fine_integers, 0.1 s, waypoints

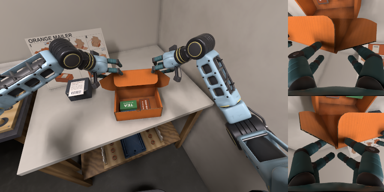R 605 -119 223, 53 46 -71, -29 89 36, 37, tips 18 -27 130, 19 26 129, -19 11 125, -19 -11 125. L 603 88 221, 55 -43 -71, 25 90 -36, 66, tips 18 42 131, 19 -40 131, -19 -38 131, -19 39 131. Base. Head -6 48. Camera 131 -7 566, 66 -7 -75, -10 -100 0
60497,-11877,22296,-2182,24337,5863,3738,1805,-2710,12971,1857,2648,12922,-1857,1065,12532,-1857,-1063,12540,60280,8828,22144,1644,24381,-5657,6555,1829,4196,13109,1857,-3979,13075,-1857,-3816,13111,-1857,3873,13129,0,0,0,-987,8388

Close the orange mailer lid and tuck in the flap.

59939,-11581,21931,31,24644,6131,5168,1888,-3375,13092,1857,3376,13132,-1857,3342,13114,-1857,-3339,13123,59621,8480,21949,-587,24582,-5884,5927,1911,3953,13119,1857,-3331,13069,-1857,-3244,13055,-1857,3294,13071,-13,14,-4,-1123,8299
